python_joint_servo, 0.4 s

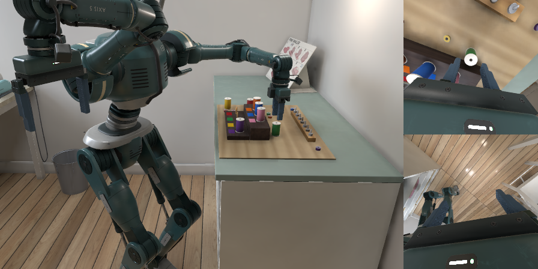R joints 122 -11 84 94 57 98 92, 340 -486 338, 0 0 -100, 0 -100 0, 110. L joints 76 72 -77 101 -94 90 -106, 435 386 96, 0 -1 -100, 70 -71 0, 47. Torso joints 373. Base. Camera 934 -822 568, -54 74 -40, 81 59 0
right.servo_j([2.131, -0.186, 1.474, 1.643, 1.001, 1.712, 1.614])
right.gripper.move(0.110)
left.servo_j([1.330, 1.250, -1.352, 1.770, -1.640, 1.574, -1.856])
left.gripper.move(0.047)
torso.move(0.373)
base.move(0.000, 0.000, 0.000)

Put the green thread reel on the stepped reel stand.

left.servo_j([1.310, 1.249, -1.360, 1.769, -1.654, 1.545, -1.856])
